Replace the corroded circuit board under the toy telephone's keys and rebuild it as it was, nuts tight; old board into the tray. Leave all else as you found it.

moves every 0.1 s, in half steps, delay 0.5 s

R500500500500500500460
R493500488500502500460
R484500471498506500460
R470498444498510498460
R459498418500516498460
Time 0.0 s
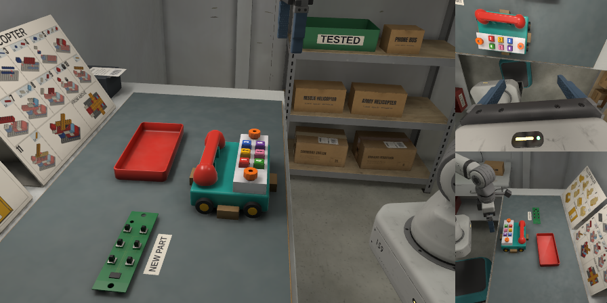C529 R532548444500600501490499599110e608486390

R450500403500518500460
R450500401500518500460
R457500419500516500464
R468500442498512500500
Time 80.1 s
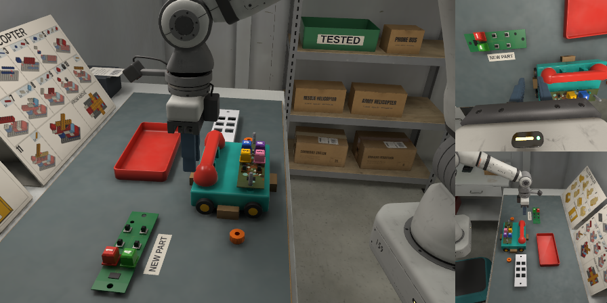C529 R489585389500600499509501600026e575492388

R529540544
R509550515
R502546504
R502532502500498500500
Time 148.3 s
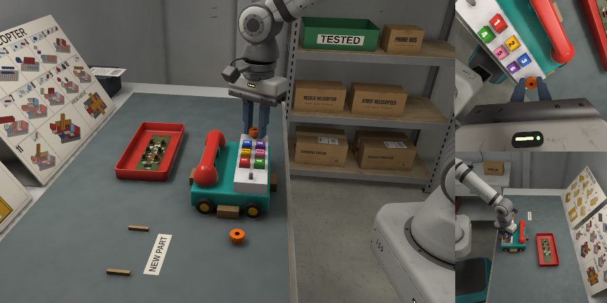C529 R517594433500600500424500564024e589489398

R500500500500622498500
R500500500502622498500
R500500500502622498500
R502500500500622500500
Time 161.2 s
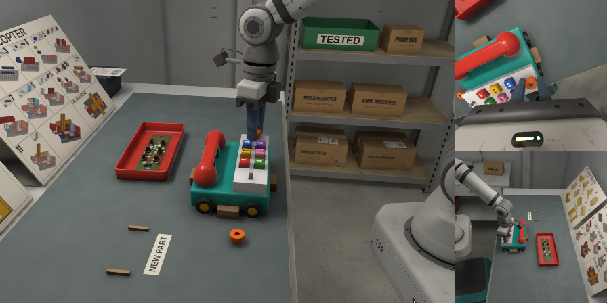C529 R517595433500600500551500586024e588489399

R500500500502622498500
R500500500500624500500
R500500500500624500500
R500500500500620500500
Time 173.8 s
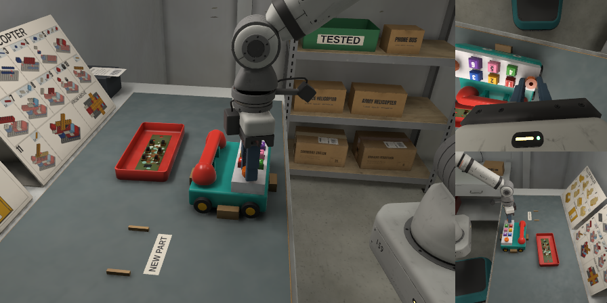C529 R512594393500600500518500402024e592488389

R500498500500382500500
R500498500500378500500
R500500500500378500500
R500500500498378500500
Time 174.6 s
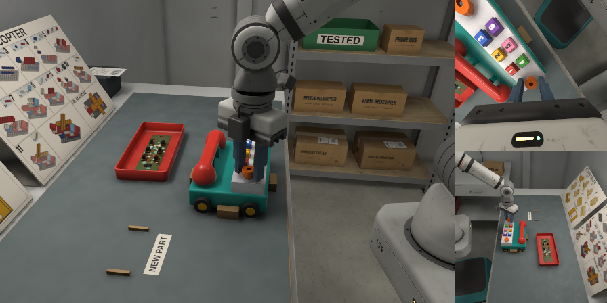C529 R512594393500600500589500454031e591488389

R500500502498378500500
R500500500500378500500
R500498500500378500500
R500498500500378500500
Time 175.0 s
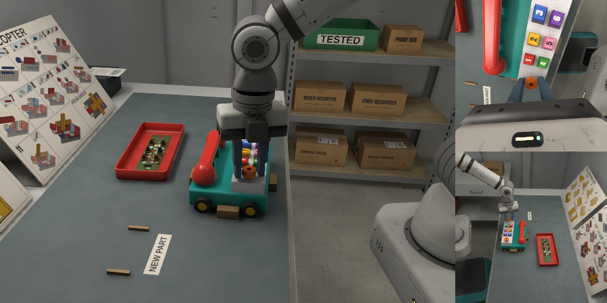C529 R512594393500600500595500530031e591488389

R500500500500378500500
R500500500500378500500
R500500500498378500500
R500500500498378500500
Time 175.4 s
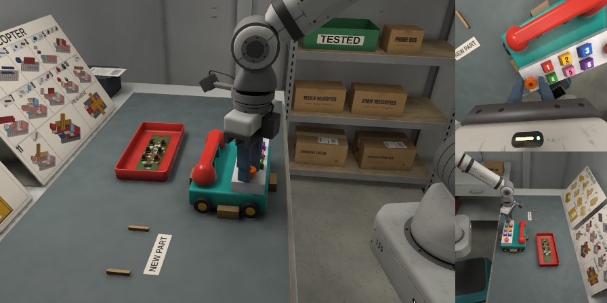C529 R512594393500600500526500597031e591488389

R500500500500378500500
R500500500500386500500
R500500500500428500500
R500500500500472500500
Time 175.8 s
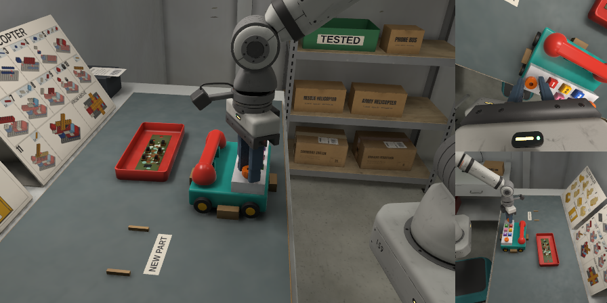C529 R512594393500600500450500587031e591488389

hold
hold
R500500500500502500488
hold
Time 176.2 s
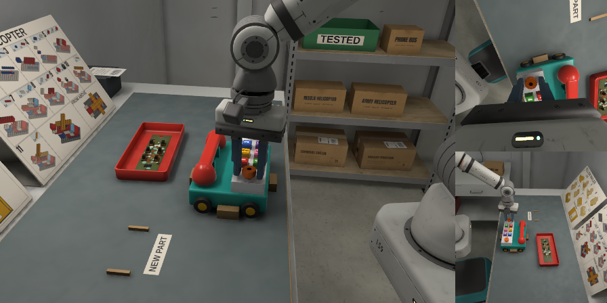C529 R512594393500600500402500518031e591488389

hold
hold
R500498500500508500500
R500498500500550500492
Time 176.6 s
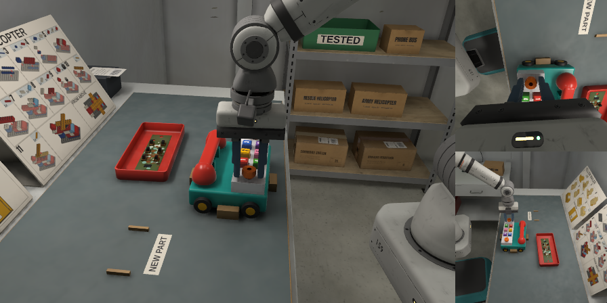C529 R512594393500600500400500505031e591488389

R500500500500594502500
R500500500500616502500
R500500500500622500500
R500500502500622500500
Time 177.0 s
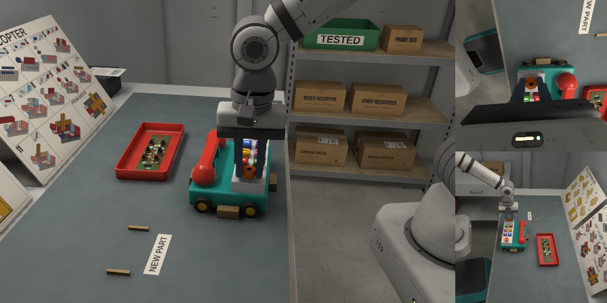C529 R512594393500600500400500506025e591488389

R500500500502622500500
R500500500502622500500
R500500500502622500500
R500500500502622500500
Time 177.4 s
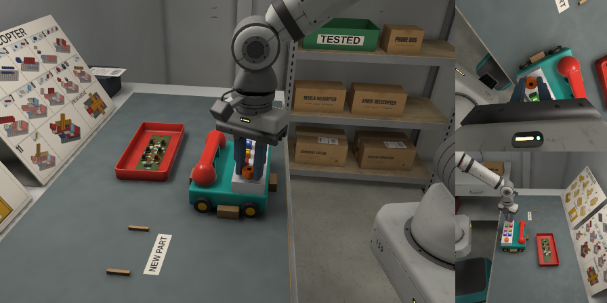C529 R512594393500600500419500559024e591488389

R500500500502622500500
R500500500500622500500
R500500500500622498500
R500500500500622498500
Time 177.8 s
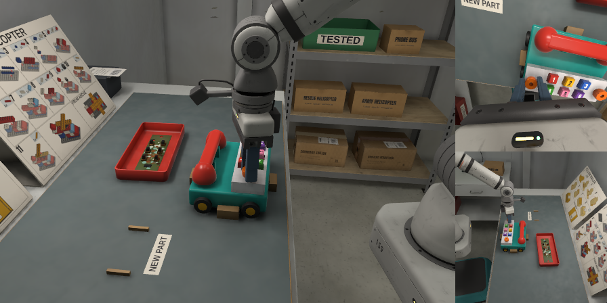C529 R512594393500600500495500600024e591488389

R500500500502622500500
R500500500502622500500
R500500500500622498500
R500500500500624498500
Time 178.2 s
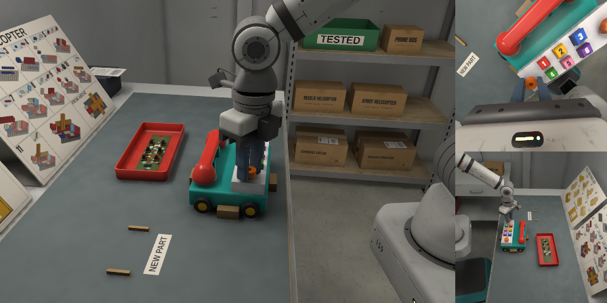C529 R512594393499600500575501567024e591488389

R500500500500624498500
R500500500500622500500
R500500500500614500500
R500500502500572498500
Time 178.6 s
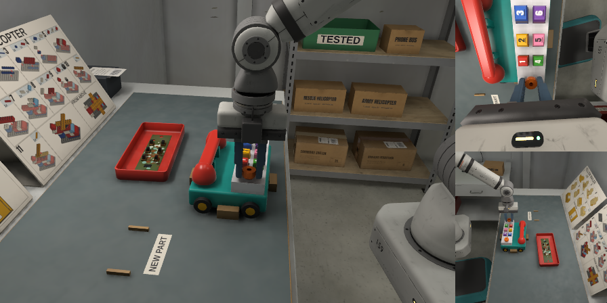C529 R512594393499600500599501484024e591488389

R500498502500528498500
hold
hold
R500500500500498500510
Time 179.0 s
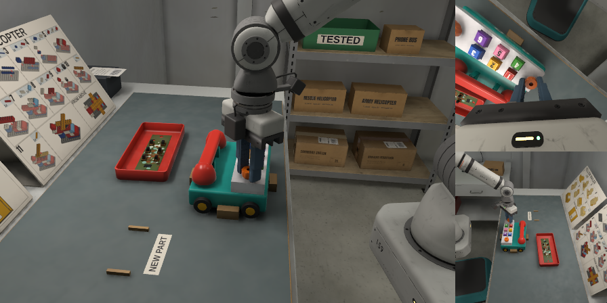C529 R512594393499600500549500413024e591488389

R500500500500498500507
R500500500500500500500
hold
R500500500500492500500
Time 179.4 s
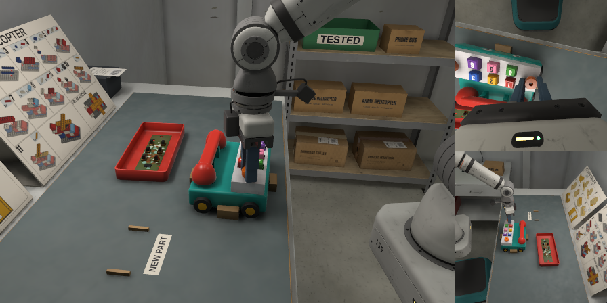C529 R512594393500600500518500402024e591488389

R500498500500450500500
R500498500500406500500
R500500500500382500500
R500500500498378500500
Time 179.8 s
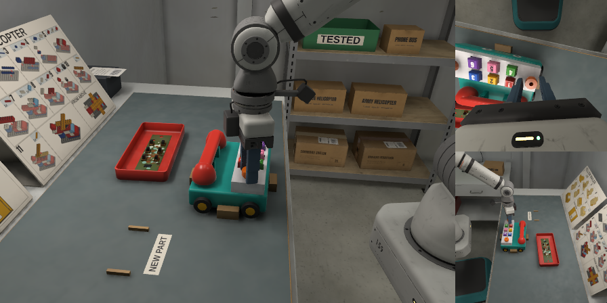C529 R512595393500600500518500402031e591488389

R500500500498378500500
R500500500500378500500
R500500500500378500500
R500500500498378500500
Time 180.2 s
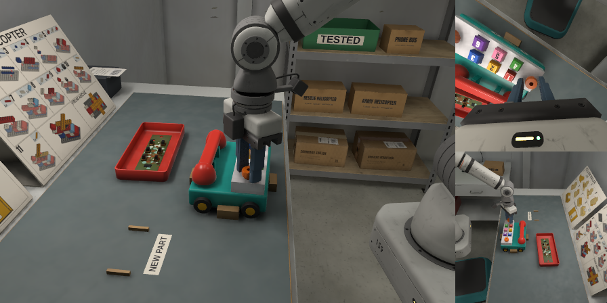C529 R512594393500600500560500420031e591488389

R500500502498378500500
R500500500500378500500
R500498500500378500500
R500498500500378500500
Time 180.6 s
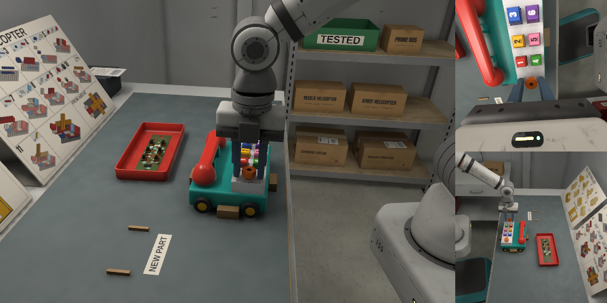C529 R512594393500600500600500497031e591488389

R500500500498378500500
R502500500498378500500
R500500500500378500500
R500500500500378500500
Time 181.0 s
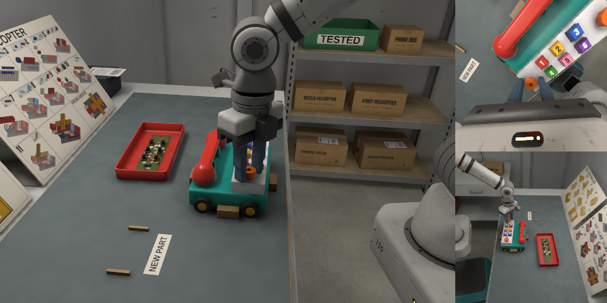C529 R512595393500600500565500576031e591488389

R500500500500378500500
R500500500498378500500
R500498500498378500500
R500500500500386502500
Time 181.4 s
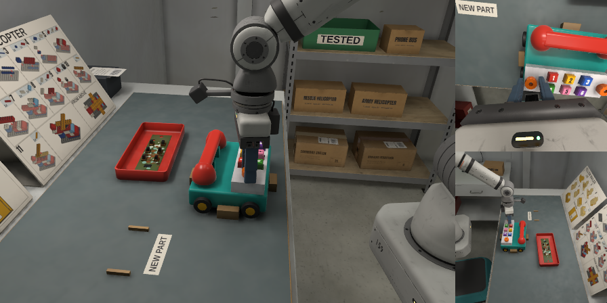C529 R512594393500600500482500598031e591488389

R500500500500428502500
R502500500500472500500
hold
hold
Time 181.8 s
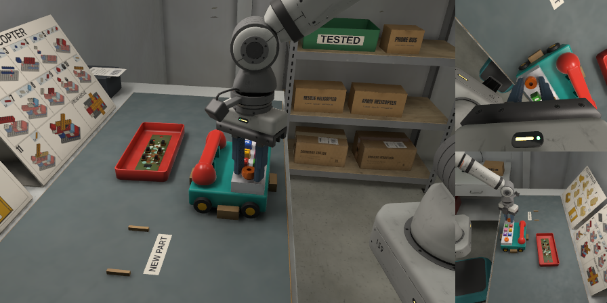C529 R512594393500600500412500547031e591488389

R500498500500502500487
hold
R500500500500500500500
R500500500
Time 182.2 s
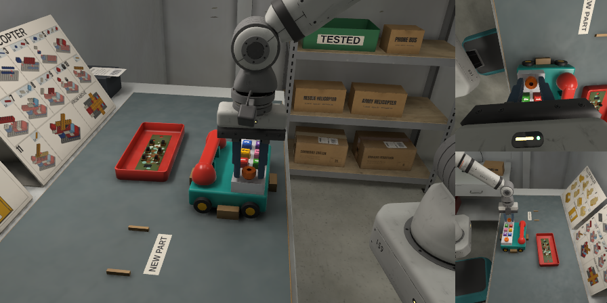C529 R512594393500600500400500505031e591488389

R500500500500508500500
R500500500500550500492
R500500500500594500500
R500500500500616500500
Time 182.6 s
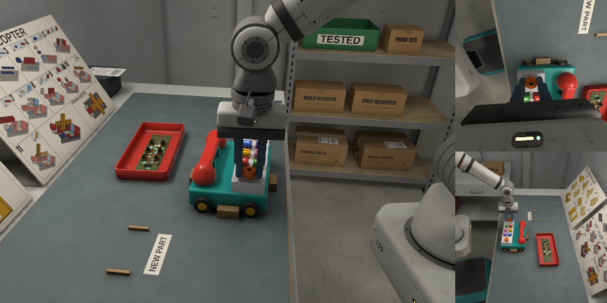C529 R512594393500600500400500506025e591488389

R500500500502622500500
R500500500502622500500
R500500500500622500500
R500500500500622500500
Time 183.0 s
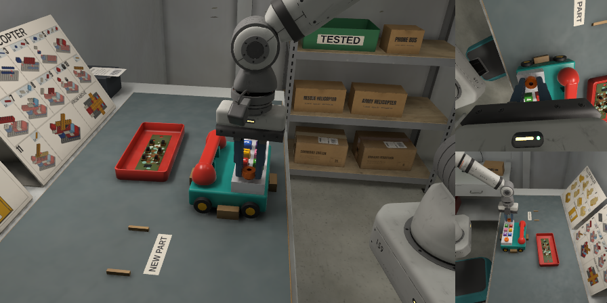C529 R512594393500600500408500540024e591488389

R498500500502622500500
R498500500502622500500
R500500502500622500500
R500500502500622500500
